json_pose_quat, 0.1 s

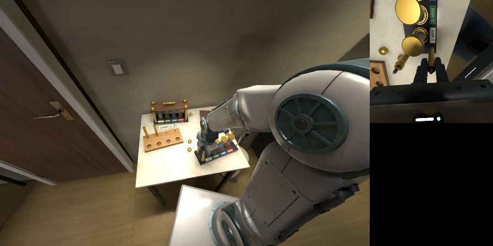R 330 136 121, 1 0 -100, -78 -63 0, 15. Base. Head 13 48. Camera 1 167 693, 65 15 -74, 22 -98 0
{"arm": {"position": [0.330, 0.136, 0.121], "rotation": [0.001, 0.903, -0.430, 0.003], "gripper": 0.015}, "base": [0.000, 0.000, 0.000], "head": [0.219, 0.836]}

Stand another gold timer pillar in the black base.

{"arm": {"position": [0.329, 0.136, 0.114], "gripper": 0.030}, "base": [0.000, 0.000, 0.001]}
